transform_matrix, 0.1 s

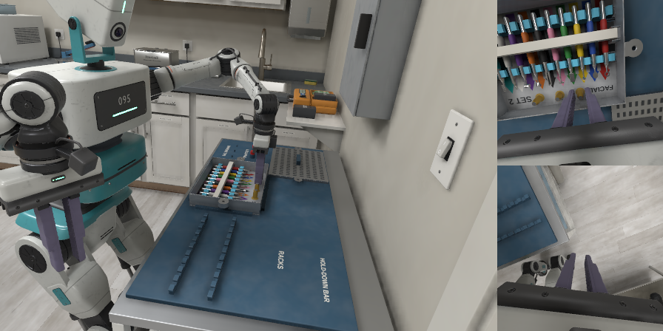R 330 -400 160, 0 0 -100, -36 -93 0, 22. L 474 243 35, 0 1 -100, -18 98 1, 24. Base. Camera 711 -708 533, -25 87 -42, 95 31 7
right matrix: 0.935 -0.355 0.002 0.330 -0.355 -0.935 -0.001 -0.400 0.002 0.000 -1.000 0.160; gripper: 0.022
left matrix: -0.984 -0.177 -0.004 0.474 -0.177 0.984 0.005 0.243 0.003 0.006 -1.000 0.035; gripper: 0.024
base: 0.000 0.000 0.000

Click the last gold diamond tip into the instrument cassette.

right matrix: 0.935 -0.355 0.001 0.330 -0.355 -0.935 0.000 -0.400 0.001 0.000 -1.000 0.159
left matrix: -0.984 -0.178 -0.006 0.474 -0.178 0.984 0.004 0.244 0.005 0.005 -1.000 0.039; gripper: 0.029
